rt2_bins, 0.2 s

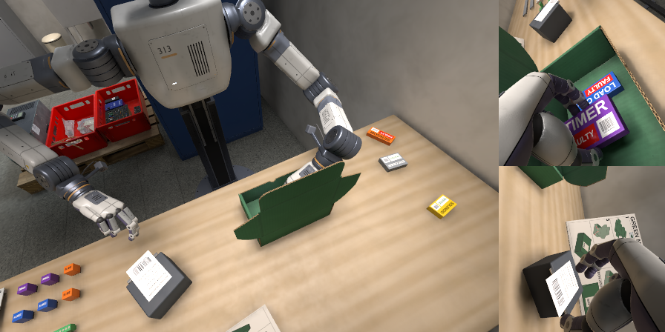R 434 -342 153, 52 -11 -85, 54 81 22, 57, tips 15 11 124, 24 82 125, 7 83 125, -10 40 66, -21 39 59. L 510 156 77, 0 -7 -100, -5 100 -7, 49, tips 15 -12 124, 23 -76 125, 6 -76 125, -10 -43 56, -22 -42 51. Base. Camera 812 -65 726, -58 17 -79, 41 91 -11

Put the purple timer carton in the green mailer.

0 128 128 128 128 128 128 103 128 128 128 128 128 128 128 128 128 128 128 128 128 128 128 128 128 107 128 128 128 163 128 128 128 128 128 128 128 128 128 128 128 128 128 128 128 128 128 128
